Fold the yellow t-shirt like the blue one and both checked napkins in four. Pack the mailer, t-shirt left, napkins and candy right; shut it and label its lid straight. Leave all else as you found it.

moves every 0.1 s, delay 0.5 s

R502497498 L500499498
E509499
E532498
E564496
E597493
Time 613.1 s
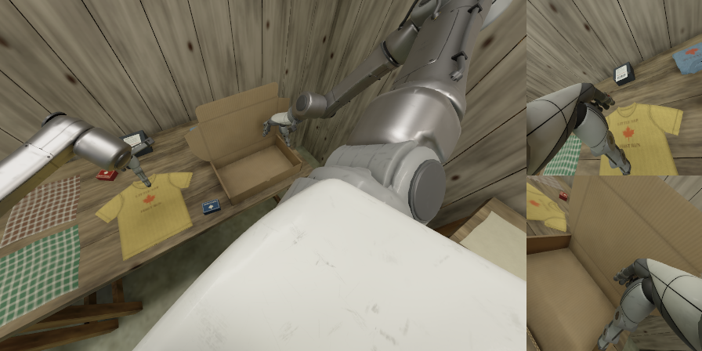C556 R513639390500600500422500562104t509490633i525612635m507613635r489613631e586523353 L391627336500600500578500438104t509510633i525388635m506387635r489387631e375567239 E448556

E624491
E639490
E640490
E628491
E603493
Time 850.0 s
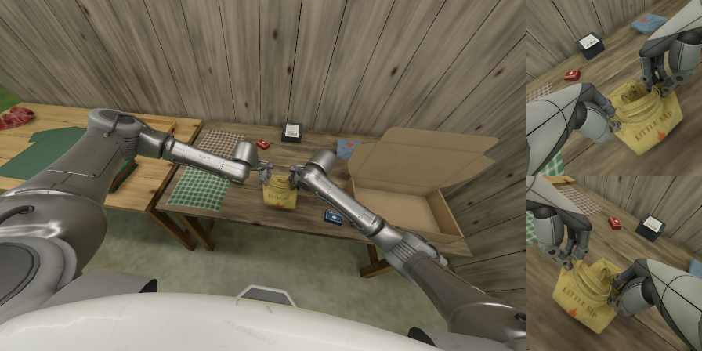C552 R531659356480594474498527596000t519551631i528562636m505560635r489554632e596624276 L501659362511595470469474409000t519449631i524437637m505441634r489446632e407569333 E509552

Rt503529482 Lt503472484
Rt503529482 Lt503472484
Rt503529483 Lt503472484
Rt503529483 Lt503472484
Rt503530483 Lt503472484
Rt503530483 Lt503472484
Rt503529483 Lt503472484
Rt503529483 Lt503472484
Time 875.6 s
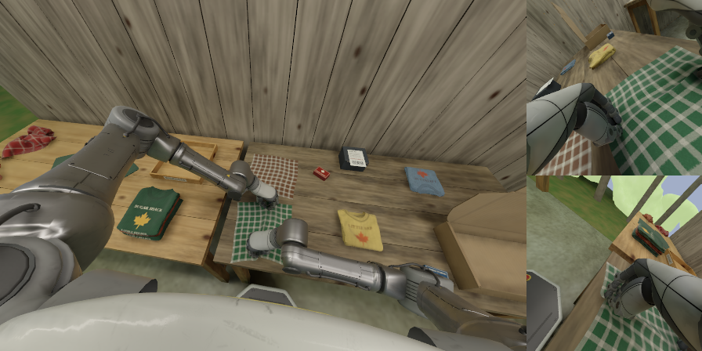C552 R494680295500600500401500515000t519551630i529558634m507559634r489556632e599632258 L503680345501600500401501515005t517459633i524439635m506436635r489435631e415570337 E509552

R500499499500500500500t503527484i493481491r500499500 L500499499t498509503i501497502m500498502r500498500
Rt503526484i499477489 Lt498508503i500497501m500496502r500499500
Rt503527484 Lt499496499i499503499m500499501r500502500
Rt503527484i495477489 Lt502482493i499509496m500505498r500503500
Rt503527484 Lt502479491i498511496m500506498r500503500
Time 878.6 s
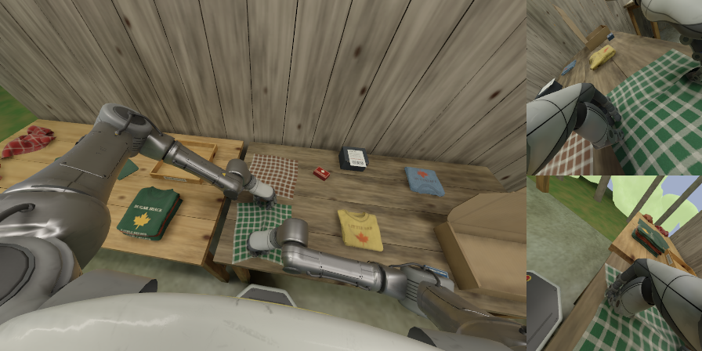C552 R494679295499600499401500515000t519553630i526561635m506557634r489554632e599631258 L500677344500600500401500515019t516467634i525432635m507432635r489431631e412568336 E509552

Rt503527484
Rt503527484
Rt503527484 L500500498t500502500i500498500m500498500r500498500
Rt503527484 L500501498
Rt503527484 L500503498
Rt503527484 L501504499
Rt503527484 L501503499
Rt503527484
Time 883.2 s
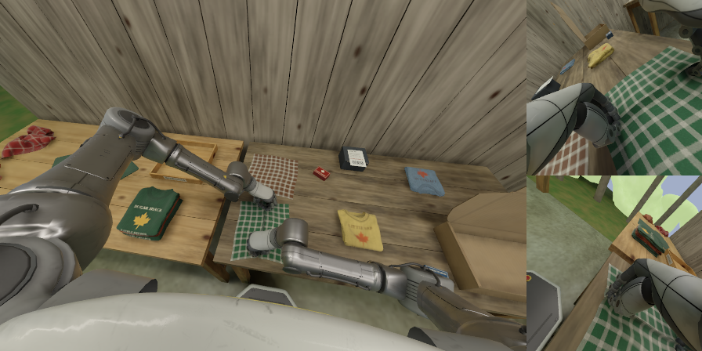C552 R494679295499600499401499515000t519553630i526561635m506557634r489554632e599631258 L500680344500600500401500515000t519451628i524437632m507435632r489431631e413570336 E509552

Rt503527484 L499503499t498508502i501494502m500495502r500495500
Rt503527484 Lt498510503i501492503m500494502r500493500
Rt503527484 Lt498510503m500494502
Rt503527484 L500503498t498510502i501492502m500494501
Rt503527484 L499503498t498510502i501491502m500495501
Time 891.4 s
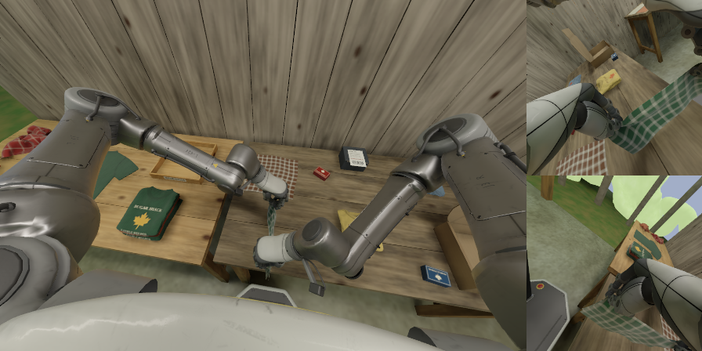C552 R502645278500600500401500515000t519553630i527561635m506557635r489555632e598562315 L509645328500600500401500516000t519447631i525438636m505442634r489446631e404558335 E509552

R490510500499500497500t503526484 L491509500500500496500t503471482
R487509501499500497500t503526484 L488508501500500496500t503471482
R483508501500500497500t503526484e472498509 L483508502500500496500t503471482
R481507501500500496500t503526484 L480508502500500496500t503471482
R480508502500500496500t503526484 L479509503499500496500t503471482
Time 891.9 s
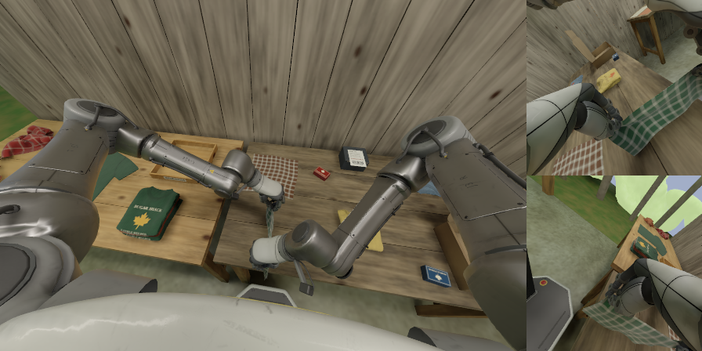C552 R500651279506600499401506515000t519553630i527561635m506557635r489555632e592565317 L506651329505600499401505515000t519447631i525438636m505442634r489446631e401563332 E509552

R480510502500500496500t503526484 L480511502499500496500t503471482
R481512502500500496500t503526485 L482512502500500496500t503471482
R481513501500500496500t503526485 L482514502500500496500t503471482
R482515501499501496500t503526484 L482516502499500496500t503471482
R482515501499501496500t503526484e481514498 L483516502499500497500t503471482
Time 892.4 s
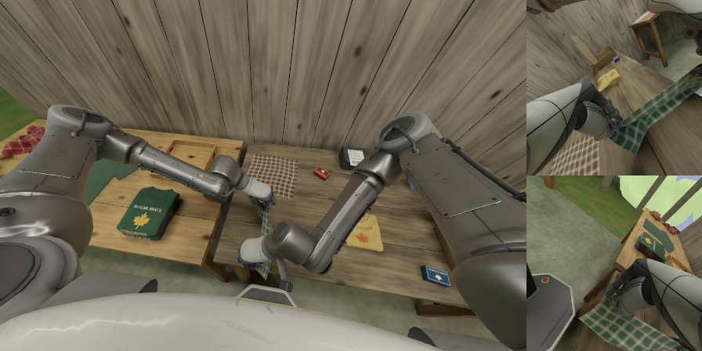C552 R492656280512599497402513515000t519553630i527561635m506558635r489555632e579565321 L498655330513599498402513515000t519447631i525438637m505442634r489446631e394564328 E509552

R483514501500500497500t503526484e482516496 L484515502500500497500t503471482
R483514501500500497500t503526484e479511497 L484513502500500496500t503471482
R483513501500500496500t503526484 L483512501500500496500t503471482
R483511501500500496500t503526484 L483511501499500497500t503471482
R484510501500500497500t503526484 L485510502499500497500t503471482
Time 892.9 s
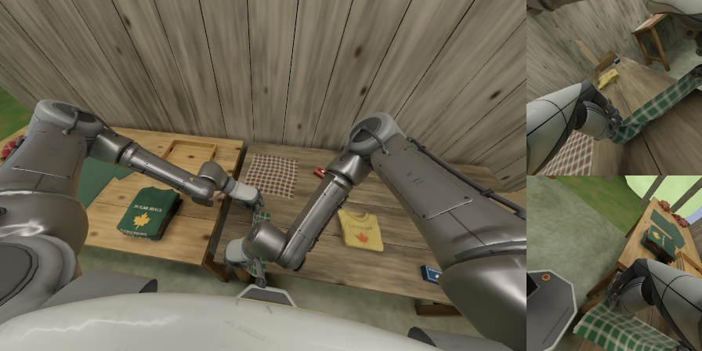C552 R482663282520598496403521515000t519554630i527561635m506558635r489555632e563567323 L488663332521598497403521515000t519447631i525438637m505442634r489446631e391561327 E509552

R486509501500500497500t503526484 L487510502500500497500t503471482
R487508501500500497500t503526484 L488509501500500497500t503471482
R487507501500500498500t503526484 L488508501500500497500t503471482
R488506500500500498500t503526484e487505496 L489507501500500498500t503471482
R490506500500500498500t503526484e491508496 L490506501500500498500t503471482e498507498
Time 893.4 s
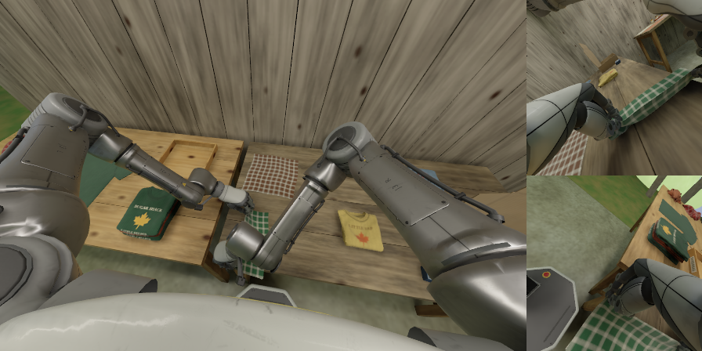C552 R473671283528596495405528515000t519554630i527561635m506558635r489555632e551571322 L479670333527596496405528515000t519447631i525438637m505442634r489446631e393558328 E509552

R492505500500500498500t503526484e493509496 L492504501500500498500t503471482e496508496
R494503500t503526484e495507497 L494503500t503471482e497507497
R497501499t503526484 Lt503471482
Rt503526484 Lt503471482
Rt503526484 L502499499500500500500t503471482
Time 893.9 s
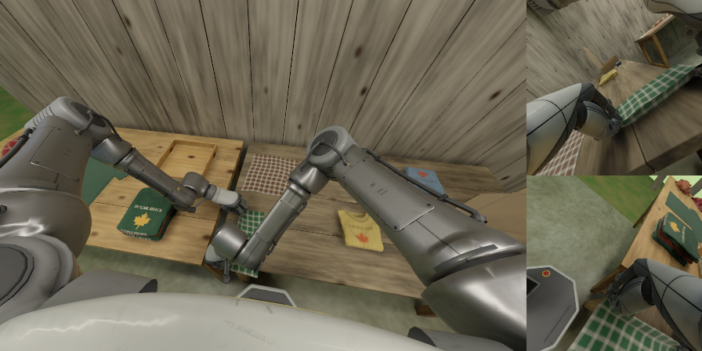C552 R466675284533594494407533515000t519554630i527561635m506558635r489555632e541573320 L473675334532594495407533515000t519447631i525438637m505442634r489446631e393560328 E509552

Rt503526484 L501499499t503471482
Rt503526484 Lt503471482
R501499499501500500500t503525485 Lt503471483
Rt501517491i495482493m500493496r500501500e502503499 Lt502480489i496521491m501506497r500498500
Rt499500500i497493497m501499499r500505500e504506499 Lt499498498i498509496m501500499r500494500e499504498
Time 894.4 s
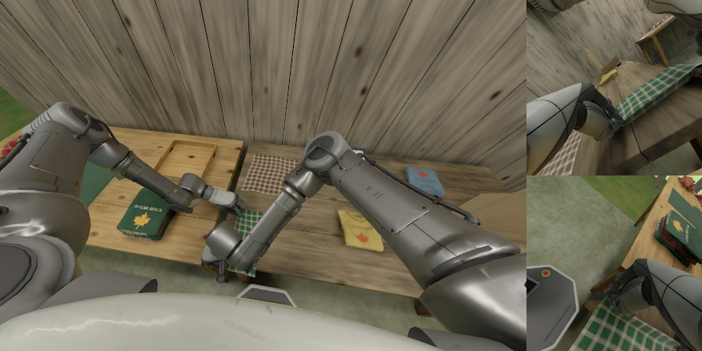C552 R464677284534594494407534515000t519554630i527561635m506558635r489555632e539576319 L470677334534594495407534514000t519447631i525438637m505442634r489446631e391562327 E509552

Rt497487504i498500500m501504501r500507499 Lt498512502i500502498m501497501r500492500
Rt497485504i498501499 Lt497514503i501501498m501496501
Rt497485504m500503500r500503500 Lt497514504i500502499m501496502
R500499500t499493502 Lt499508502i500498501m500496501r500497500
Rt499496500i500504501m500504500r500504500e503504499 L500499499t499504500i500496500m500496500r500496500
R499499499t500500499i500502501m500502500r500502500e505508498 L499499499t500499499i500498500m500499500r500499500e498503498
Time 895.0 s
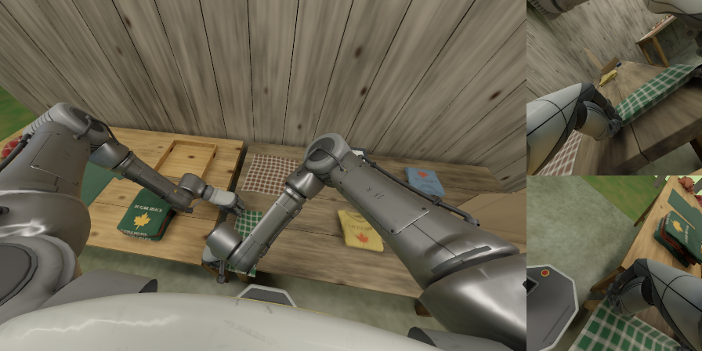C552 R464677284534594494407534515000t519553630i527561636m506558635r489557632e540577318 L470677334534594495407534515000t519448631i524437637m506442634r489444631e391563326 E509552

R499499499t500498499i500504500m500504500r500505500e505509498 L499499499t500502499i500496500m500497500r500497500
R499499500t500499500i500501500m500501500r500501500e504508498 L499498499t500501500i500498500m500498500r500498500
R499499500t499496500i500504500m500504500r500504500e505508498 L499498499t499505500i500495500m500495500r500495500
R498498500t500498500i500502500m500502500r500502500e505509497 L498498500t500502500i500498500m500498500r500498500
R498498499500500501500t499496500i500505500m500505500r500505500e504509497 L498497500t499504500i500496500m500496500r500496500
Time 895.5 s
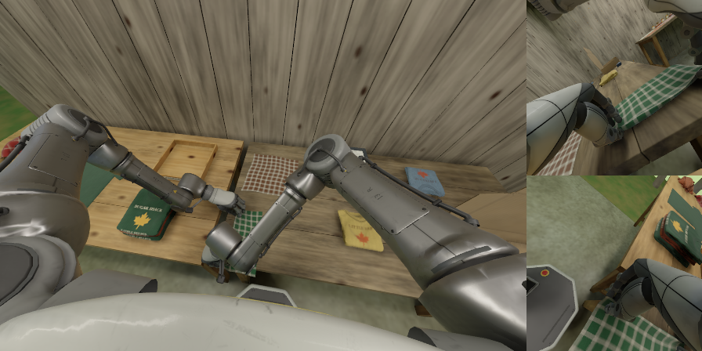C552 R464677284534594494407534515010t516536635i525563635m506563635r489563631e540578318 L470677335534594495407534514011t516464635i525437635m506436635r489436631e390563326 E509552

R497497499t500499500i500501500m500501500r500501500e504507498 L497496499500500501500t500502500i500498500m500499500r500498500
R496495499501500501500t499496500i500504500m500504500r500504500 L496495499t499505500i500495500m500496500r500495500
R495494500501500501500t500499500i500501500m500501500r500501500 L496494500500500501500t500502500i500499500m500498500r500498500
R494493500501499501500t499496500i500505500m500504500r500504500e500502499 L495493500500500501500t499504500i500496500m500495500r500496500e496495498
R494493500501499502500t500499500i500501500m500501500r500501500e502505498 L494493500500500501500t500501500i500499500m500498500r500499500
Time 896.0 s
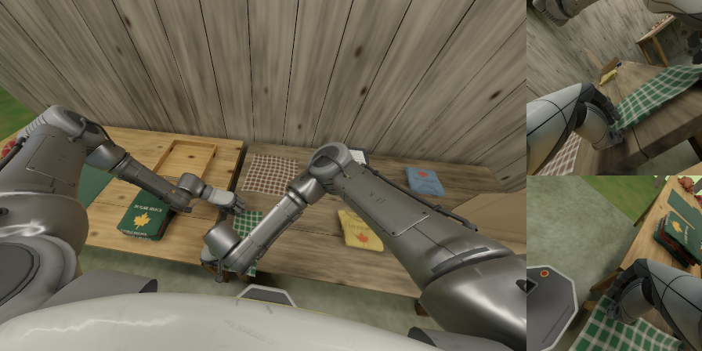C552 R462676285534594494407534515018t516533634i525567635m506568635r489568631e543583317 L469676335534594495407534514020t516467634i525431635m507431635r489431631e389563325 E509552

R494492499t499496500i500504500m500504500r500504500e502506498 L493492499500500501500t499504500i500495500m500496500r500496500
R494492500t499495500i500504500m500505500r500505500e500505498 L494492499500500501500t499504500m500497500r500496500
Ri500504500m500504500r500504500 L497495500r500497500e497497498
R499498499 L499498500
hold
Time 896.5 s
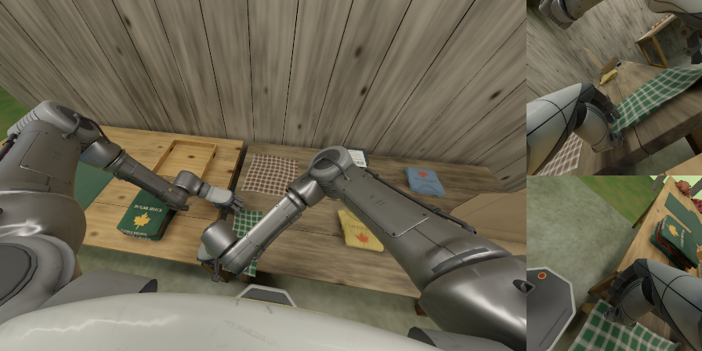C552 R460674285532595495407533515026t515530634i525572635m506572635r489573631e543585316 L466674335532594495407533514028t515471634i525427635m507427635r489426631e387560324 E509552

hold
hold
hold
hold
L502498498
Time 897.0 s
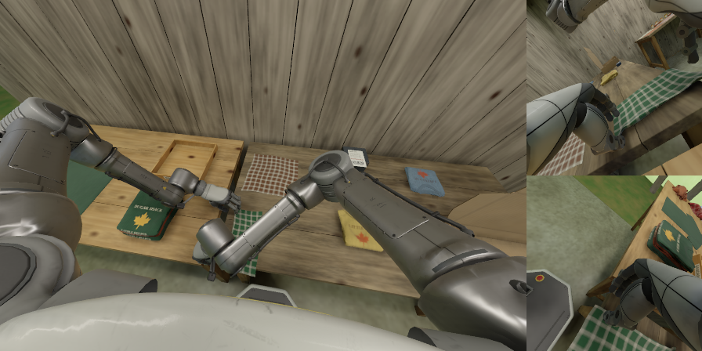C552 R457671286531595496406531514037t514524634i525577635m507578635r489578631e544587315 L463671336531595495406532514037t514476634i525422635m507423635r489422631e385558323 E509552

hold
L501499499501500501500
hold
L501499499500500500500
R501497500500500501500t500499500i500501500m500501500r500501500 L501496500500500500500t500501500i500499500m500499500r500499500
R502492501500501502500 L501492501501500501500
R504488503500501503500t500498500i500501500m500501500r500501500 L502488503501500502500t500501500i500499500m500498500r500499500
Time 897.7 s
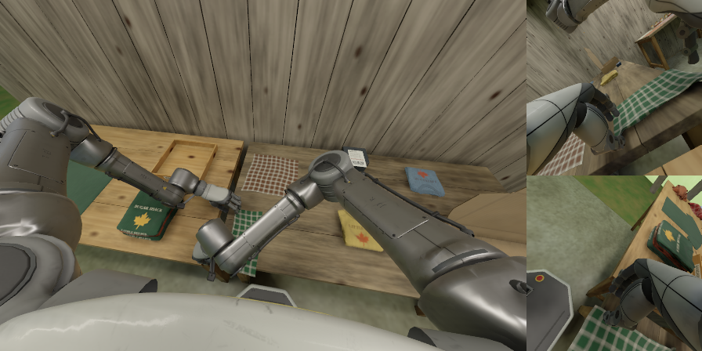C552 R457671286531595496406531514037t514524634i525577635m507578635r489578631e544587315 L464671336531595495406532514038t514476634i525422635m507423635r489422631e385558323 E509552

R505486505500500503500t500499500i500501500m500501500r500501500 L503485504501500503500t500501500m500499500
R505484507501500502500t500498500i500502500m500502500r500502500 L505484506502500503500t500502500i500499500m500499500r500498500
R506483508501500502500t500499500 L506483507502499503500i500499500m500499500
R507482511501500503500t500499500 L507482509502499503500i500498500
R508482512500500504500t500499500 L508482511502500503500m500499500
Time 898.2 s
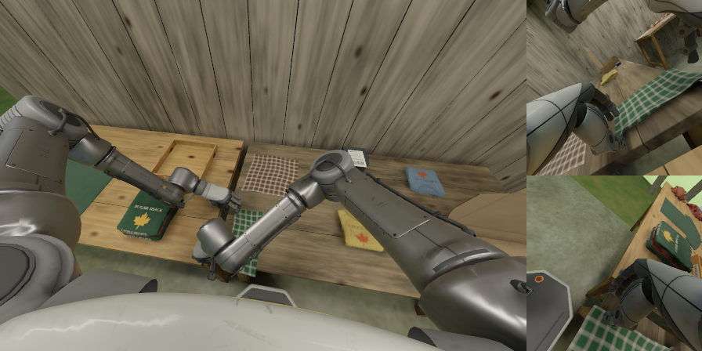C552 R457670286530595496406530515039t514523634i525578635m507578635r489579631e545587315 L464670336530595496406531515039t514477634i525422635m507422635r489421632e385557323 E509552

R510483514500500504500 L510482513502500503500
R511483517501500503500 L512482516503500503500
R513483520501500503500 L513482518503500503500
R513483521500501504500 L514483520504500503500
R515484524500501504500 L516484523504501503500
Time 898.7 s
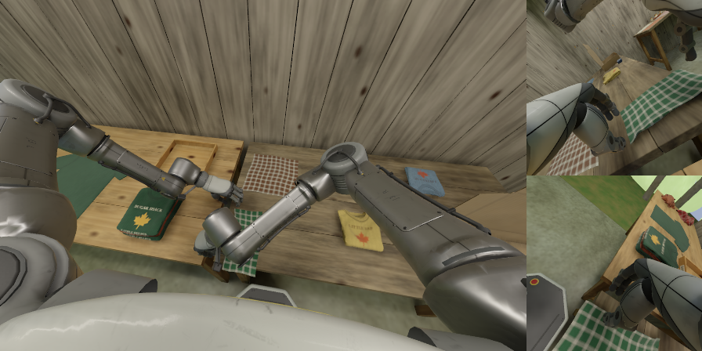C552 R460662291525597497404525515042t514522634i525580636m507580636r489581631e552582318 L466662341525597499404525515042t514479634i525420635m507420635r489419632e385549323 E509552

R518485527501501503500e525478504 L519484525504501503500
R520484531501501503500e526477503 L521484528504501503500
R521485534501502503500e528478501 L523484530504501503500
R523485537501502503500 L525485533504501503500
R525486539501501504500 L526486535504500503500e541488515
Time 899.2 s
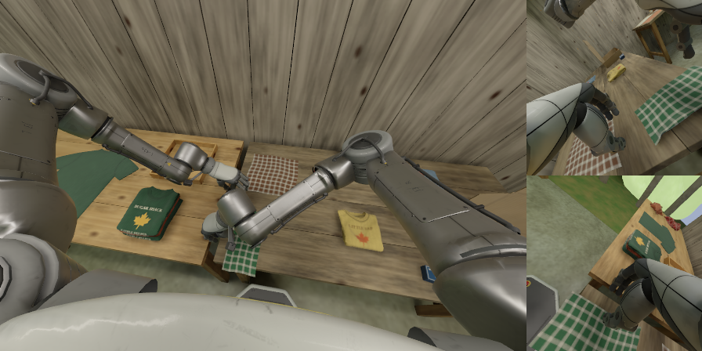C552 R465652301518598497403518516043t514521634i525580636m507580636r489581631e564575321 L471653350520598504403519516043t514479634i525419635m507419635r489419632e390540327 E509552

R526487539501501504500 L528487536504500503500
R526488541501501503500 L529488537505501503500e538498511
R526489541500501503500 L529488537505501502500e533508510
R526490541500501503500 L528490537504501502500e531514509
R525492540501501503500 L528491537504500502500e530518508
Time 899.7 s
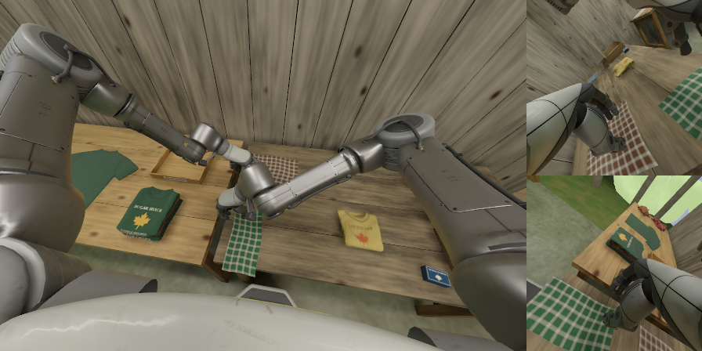C552 R475645319512599498403512519043t514521634i525580636m507580636r489581631e578564321 L482645367514598510403512519043t514479634i525419635m507419635r489419632e406532334 E509552

R524493539501501502500 L527492535504500502500e530523508
R524494537501502502500 L525494533503500502500e529527506
R522493535501501502500 L524495532503500502500e530529504
R521495531501501502500 L522496529503501501500e532532503
R518496528 L521495526503501501500e531535501
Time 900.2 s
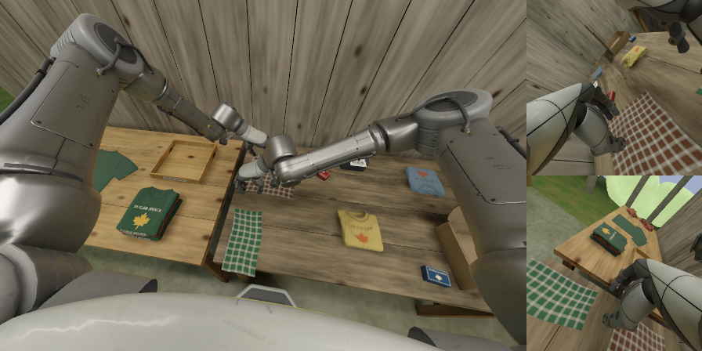C552 R489639341505600499402505520043t514521634i525580636m507580636r489581631e589550320 L497639388510598517402506521043t514479634i525419635m507419635r489419632e425531340 E509552

R513497519 L515497518e524530498
R506498507500500500500 L506498507e513518499
hold
hold
hold
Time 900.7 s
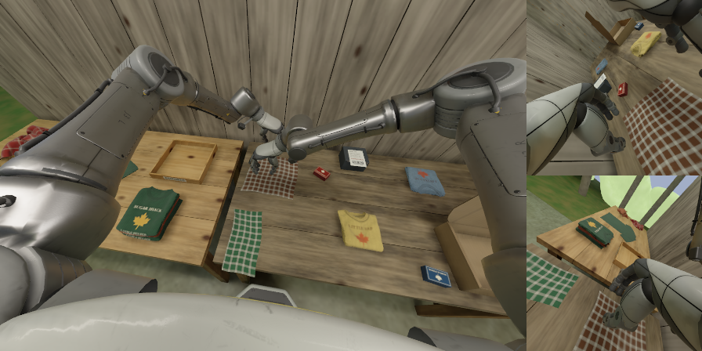C552 R501636362500600500402500522043t514521634i525580636m507580636r489581631e590540319 L511636407506597522403501522043t514479634i525419635m507419635r489419632e441543342 E509552

hold
hold
L499500498
hold
hold
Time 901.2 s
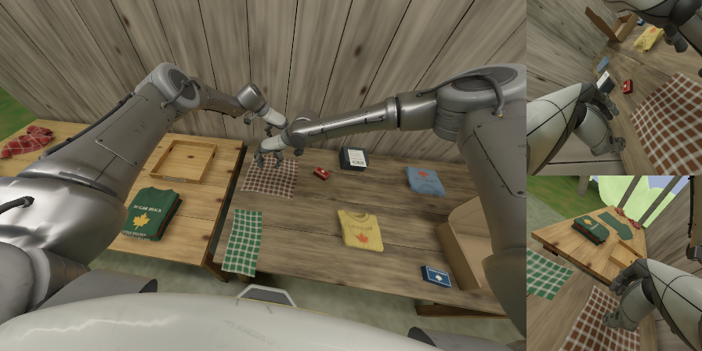C552 R504635367499600500403500522043t514521634i525580636m507580636r489581631e592541318 L514635412506597523403500523043t514479634i525419635m507419635r489419632e445549342 E509552

hold
hold
R500503499 L500503498
R500510499e500517500 L500509498e505516500
R500517498e501524500 L500516498e504523500
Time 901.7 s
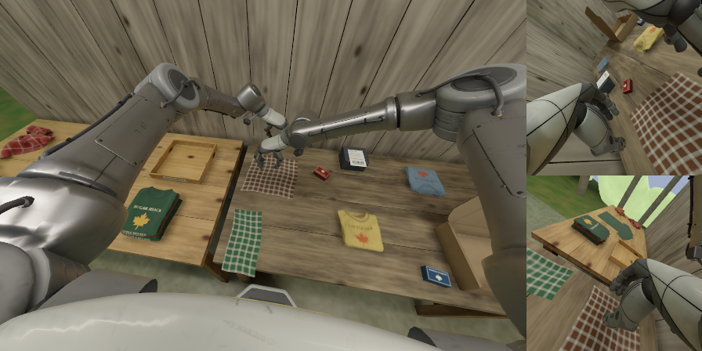C552 R504635367500600500403500522043t514521634i525580636m507580636r489581631e591541318 L514635412506597523403500523043t514479634i525419635m507419635r489419632e445550342 E509552

R500522498e500528500 L499522498e503529500
R499525499e499530501 L499525498e504532499
R499523498e499528501 L499524498e505530499
R500521498e499526500 L500521498e505529499
R501522498e500526500 L500521498e504529499
R500522498e499527500 L500522498e504529499
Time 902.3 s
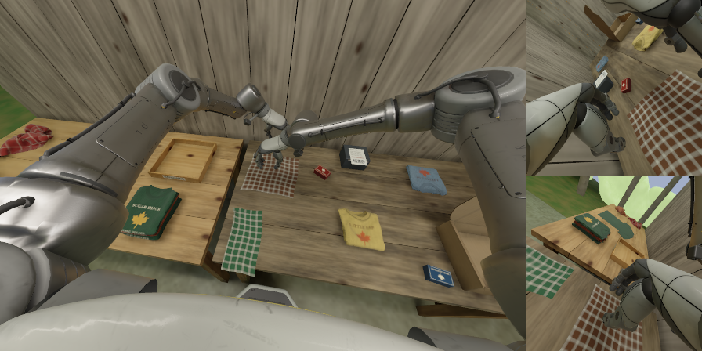C552 R504636367500600500403500523043t514521634i525580636m507580636r489581631e592542319 L514636412506597523403500523043t514479634i525419635m507419635r489419632e446550343 E509552

R500521498e499527500 L500521498e504529499
R500521498e500527500 L499521498e503529499
R500521498e499527500 L499521498e503529499
R499520498e499526500 L500520498e504527500
R500516499e500522500 L500515498e503523500
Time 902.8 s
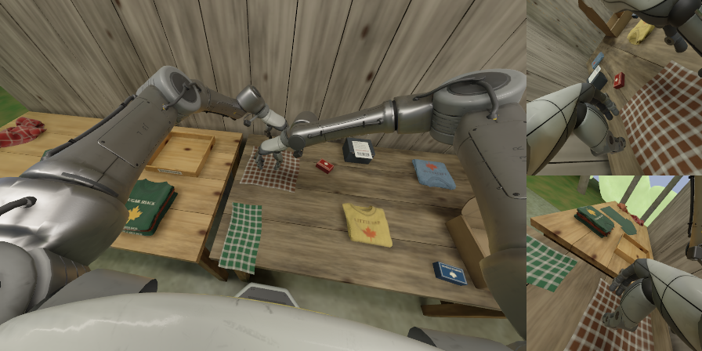C552 R504637367500600500403500523043t514521634i525580636m507580636r489581631e591543319 L514637412506597523403500523043t514479634i525419635m507419635r489419632e446551342 E509552

R500509499e500516500 L500508498e502518499
hold
hold
hold
hold
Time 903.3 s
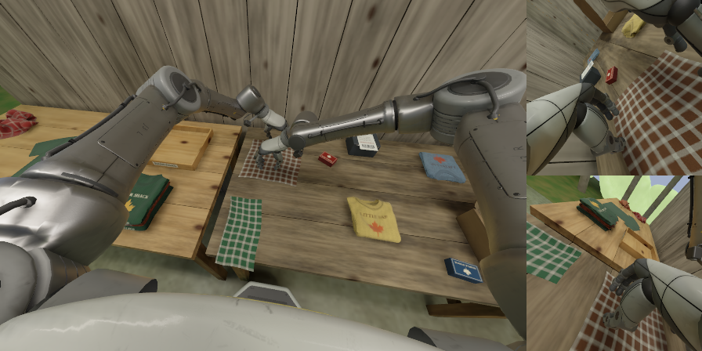C552 R504637367500600500403500523043t514521634i525580636m507580636r489581631e592543319 L514637412506597523403500523043t514479634i525419635m507419635r489419632e446551342 E509552

hold
R500500499 L500500500
R500500500 L500500502499500499500
R500499501 L500500504497500499500
R500499502 L500500504497500499500e515528497
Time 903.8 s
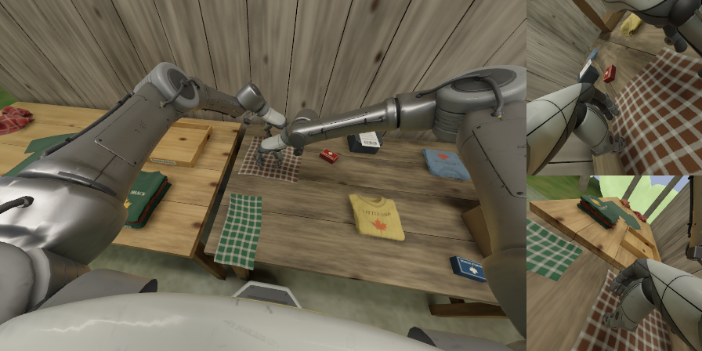C552 R504635368500600500403500523043t514521634i525580636m507580636r489581631e592542319 L514635412506597523403500523043t514479634i525419635m507419635r489419632e445549343 E509552

R500500502 L501499503497500499500e514530495
R500500501 L500499502498499499500e513528495
R500499500
hold
hold
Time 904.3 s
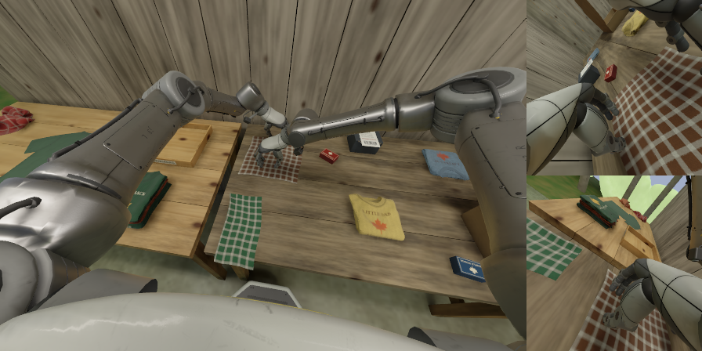C552 R504635368500600500403500522043t514521634i525580636m507580636r489581631e592543319 L515635414507598520403502523043t514479634i525419635m507419635r489419632e448553342 E509552

L499499497
hold
hold
hold
hold
